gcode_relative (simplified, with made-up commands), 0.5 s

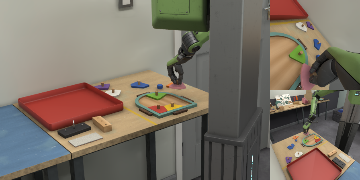R 269 -500 83, -9 -19 -98, 93 -36 -2, 7, tips 15 36 125, 24 57 126, 6 58 125, -10 41 61. Base. Camera -422 1235 727, 43 -83 -34, -89 -45 -4

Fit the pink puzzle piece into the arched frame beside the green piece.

G91 G1 X18.2 Y14.4 Z1.4 A0.2 B-1.9 C-20.6 S0.0
